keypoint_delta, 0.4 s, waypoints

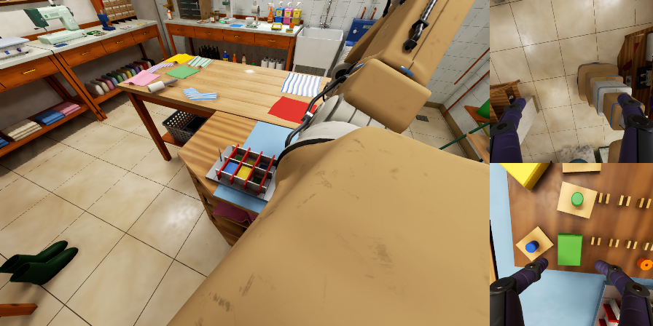R 296 476 503, 0 100 0, -33 0 -95, 66, tips 0 -41 146, 0 41 147. L -443 226 -210, 0 100 0, 50 0 87, 126, tips 0 75 146, 0 -74 147. Base. Head -60 50. Camera 566, 0 77 64, 100 0 0

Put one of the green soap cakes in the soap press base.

R504504500503501506500501497t500500500i500500500 L500500500 B500500500
